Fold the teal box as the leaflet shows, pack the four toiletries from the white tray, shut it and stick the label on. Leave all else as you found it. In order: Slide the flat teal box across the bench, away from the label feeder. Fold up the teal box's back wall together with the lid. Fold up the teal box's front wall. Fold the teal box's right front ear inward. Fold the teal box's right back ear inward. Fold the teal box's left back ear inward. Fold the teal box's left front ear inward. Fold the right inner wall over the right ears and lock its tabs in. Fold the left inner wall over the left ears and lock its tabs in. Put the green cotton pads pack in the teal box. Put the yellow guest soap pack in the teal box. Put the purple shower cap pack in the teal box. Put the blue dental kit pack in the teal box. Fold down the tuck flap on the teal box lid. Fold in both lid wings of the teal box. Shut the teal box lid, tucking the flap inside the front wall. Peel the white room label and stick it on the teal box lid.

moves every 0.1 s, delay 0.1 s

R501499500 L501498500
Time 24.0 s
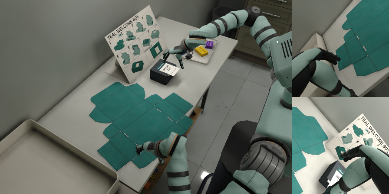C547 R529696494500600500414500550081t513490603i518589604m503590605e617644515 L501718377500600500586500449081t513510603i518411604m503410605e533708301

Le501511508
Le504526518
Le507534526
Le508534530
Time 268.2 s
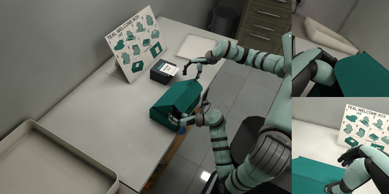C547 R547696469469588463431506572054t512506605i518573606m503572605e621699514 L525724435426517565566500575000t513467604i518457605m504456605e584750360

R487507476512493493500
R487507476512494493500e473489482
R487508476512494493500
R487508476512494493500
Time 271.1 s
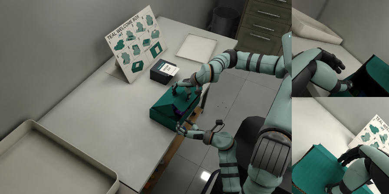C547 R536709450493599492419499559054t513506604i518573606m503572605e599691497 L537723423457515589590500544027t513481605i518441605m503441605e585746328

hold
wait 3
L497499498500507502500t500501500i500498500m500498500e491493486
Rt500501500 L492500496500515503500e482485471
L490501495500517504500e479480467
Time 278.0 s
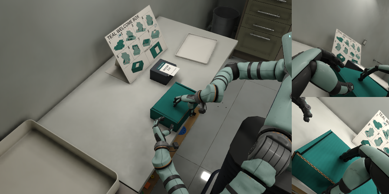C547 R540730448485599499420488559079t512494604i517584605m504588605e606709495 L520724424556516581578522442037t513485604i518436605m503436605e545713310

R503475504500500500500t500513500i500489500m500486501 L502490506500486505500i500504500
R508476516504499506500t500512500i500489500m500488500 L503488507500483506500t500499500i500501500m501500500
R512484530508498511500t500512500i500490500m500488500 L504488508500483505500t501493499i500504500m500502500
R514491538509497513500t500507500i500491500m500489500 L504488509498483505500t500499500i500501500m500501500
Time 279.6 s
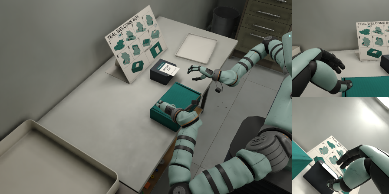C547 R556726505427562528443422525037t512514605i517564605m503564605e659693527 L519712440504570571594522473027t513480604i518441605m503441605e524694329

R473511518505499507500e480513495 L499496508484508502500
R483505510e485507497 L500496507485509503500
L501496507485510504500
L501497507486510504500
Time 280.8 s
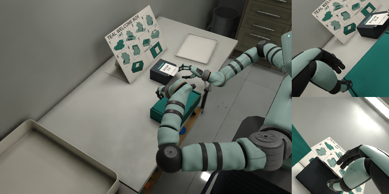C547 R545731513421553530450416519037t513514605i517564605m503564605e653698525 L518711448506599513568505427027t513480604i518441605m503441605e516675351

hold
hold
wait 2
R501497500
hold
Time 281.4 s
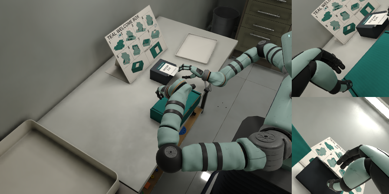C547 R545731513421553530450415519037t513514605i517564605m503564605e653698525 L518711448506599514568506427027t513480604i518441605m503441605e516675351

hold
hold
R493499503t500506500i500495500m500495500
R486499508
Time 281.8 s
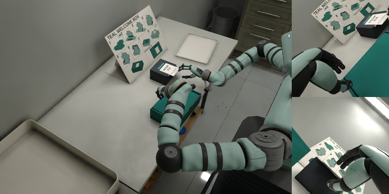C547 R545730514421554530450416519037t513515605i517564605m503564605e653697525 L518711448506599514568506427027t513480604i518441605m503441605e516675351

R484498510500499501500t500506500m500495500
R485498509t500505500i500496500m500495500
R491498505501500500500t500505500i500496500m500495500
Rt500505500i500496500m500495500
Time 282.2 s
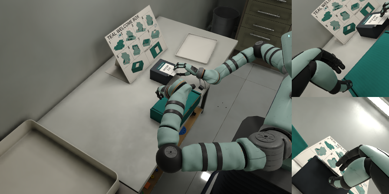C547 R538730518420553530451415519023t513522605i517558605m503557605e649698525 L517711448506599514568506427027t513480604i518441605m503441605e516675351

Rt500505500i500496500m500495500
R501498499t500505500i500496500m500495500
Rt500505500i500496500m500495500
Rt500505500i500495500m500495500
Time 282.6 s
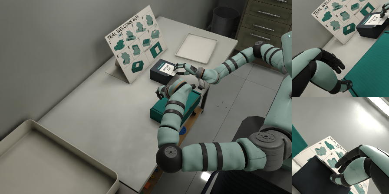C547 R538730518421553530451415518012t513528605i517553605m503551605e648698524 L518711448506599514568506427027t513480604i518441605m503441605e516675351

Rt500505500i500495500m500495500
Rt500506500i500495500m500495500
Rt500506500i500495500m500495500
Ri500495500m500500499
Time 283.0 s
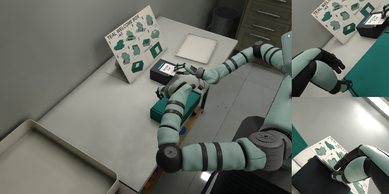C547 R538730518421553530451415518002t513532605i517548605m503546606e648698524 L518711448506599514568506427027t513480604i518441605m503441605e516675351

Rt500502499i500494500m500500499
Rt500507498i500497499m500496498
R500498500t501511496i500495497m500494498
R502494499t501516494i500494496m501494498
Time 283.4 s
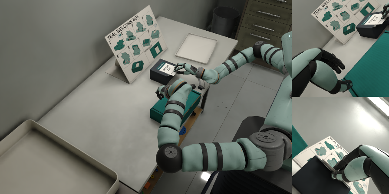C547 R538730518420553530451415518001t513533605i517546606m503546606e648698524 L518711448506599514568506427027t513480604i518441605m503441605e516675351

R503490498t501514495i500493497m501494498e500493502
R505485496t501510496i499492497e501489503
R507479495
R507477495m500494497
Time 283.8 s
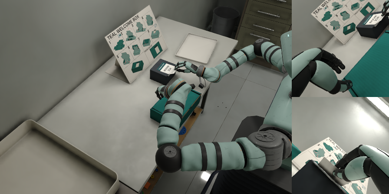C547 R539726517421553530450415518000t513537604i518546605m504545606e649695525 L517711448507599514568505427027t513480604i518441605m503441605e516674351

R505477494t501509497
R502474489
R501472482e496488503
R504473473500501501500
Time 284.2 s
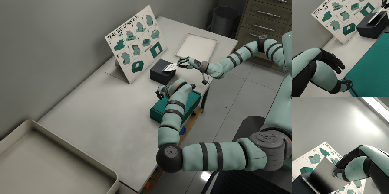C547 R540715513421553530450415518000t513537604i517546605m503545606e651691527 L518711448506599514568506427027t513480604i518441605m503441605e516674351

R509476466
R517484460501502502500
R523492455502503503500e493521494
R523497453502503504500e488528490
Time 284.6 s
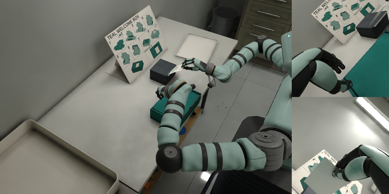C547 R546707498420551533453414519000t513537604i517546605m503545606e649691527 L518711448506599514568506427027t513480604i518441605m503441605e516675351

R518500452502502505500e483536484
R508503455502502505500e477538480
R497505459502502505500e472534476
R488506462502501506500e470528475
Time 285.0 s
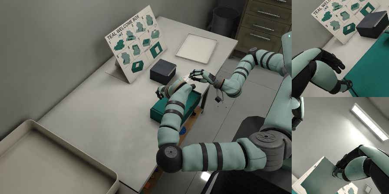C547 R551708478419545537459410518000t513537604i517546605m503545606e642705520 L518711448506599514568506427027t513480604i518441605m503441605e516675351

R484508466503500506500e471522475
R485511471503499505500e477517478
R489514477502499505500e484514481
R497517486502499504500e493511488
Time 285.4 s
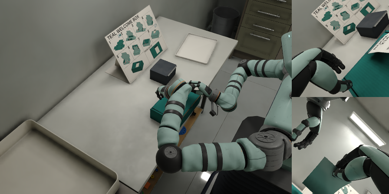C547 R545712464415536539467407515000t513537604i517546605m503545606e630716509 L517711447506599514568506427027t513480604i518441605m503441605e516675351

R503518494501500503500e501509494
R505517497
R505515497
R505513496
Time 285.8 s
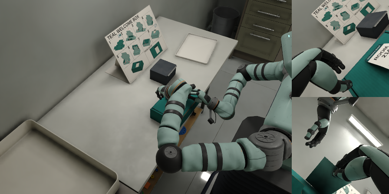C547 R545720461414532540471405514000t513537604i517546605m503545606e629721505 L517711448506599514568506427027t513480604i518441605m503441605e516675351

R506512496
R505511498
R504509498
R502505499
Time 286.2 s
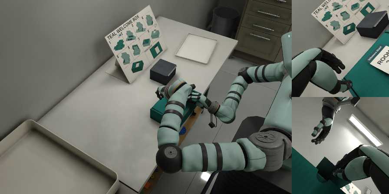C547 R547726460414533539470405514000t513537604i517546605m503545606e631724503 L517711447506599514568506427027t513480604i518441605m503441605e516675351

hold
hold
Rt501509497i500491497
L503500502
